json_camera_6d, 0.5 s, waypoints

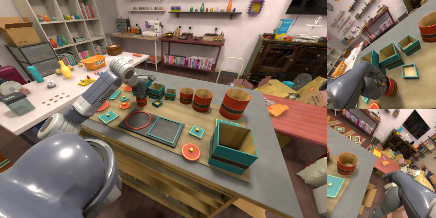R 427 -30 302, 0 77 64, 58 -52 62, 96, tips 15 -12 123, 21 106 124, 4 106 125, -13 107 122, -28 104 102. L -121 -69 655, -3 72 69, -16 68 -72, 5, tips 15 -34 124, 24 -53 125, 6 -55 126, -10 -42 58, -21 -41 53. Base. Head 36 40. Camera 426, 0 -76 -64
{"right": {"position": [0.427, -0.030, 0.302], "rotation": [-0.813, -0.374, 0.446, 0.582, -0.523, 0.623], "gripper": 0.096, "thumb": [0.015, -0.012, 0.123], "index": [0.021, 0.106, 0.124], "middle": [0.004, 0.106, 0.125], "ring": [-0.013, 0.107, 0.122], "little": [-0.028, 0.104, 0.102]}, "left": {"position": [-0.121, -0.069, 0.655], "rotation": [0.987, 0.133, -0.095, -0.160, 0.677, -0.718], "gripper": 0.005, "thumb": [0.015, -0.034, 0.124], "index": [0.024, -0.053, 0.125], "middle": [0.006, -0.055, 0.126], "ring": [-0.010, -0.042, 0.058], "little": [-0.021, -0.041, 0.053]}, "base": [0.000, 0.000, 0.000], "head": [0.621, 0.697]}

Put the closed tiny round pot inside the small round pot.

{"right": {"position": [0.427, -0.030, 0.302], "rotation": [-0.813, -0.375, 0.445, 0.582, -0.524, 0.622], "gripper": 0.096, "thumb": [0.015, -0.012, 0.123], "index": [0.021, 0.106, 0.124], "middle": [0.004, 0.106, 0.125], "ring": [-0.013, 0.107, 0.122], "little": [-0.028, 0.104, 0.102]}, "left": {"position": [-0.121, -0.069, 0.654], "rotation": [0.987, 0.133, -0.095, -0.160, 0.677, -0.718], "gripper": 0.008, "thumb": [0.015, -0.031, 0.124], "index": [0.024, -0.056, 0.125], "middle": [0.006, -0.058, 0.126], "ring": [-0.010, -0.042, 0.058], "little": [-0.021, -0.041, 0.053]}, "base": [0.000, 0.000, 0.000], "head": [0.618, 0.697]}
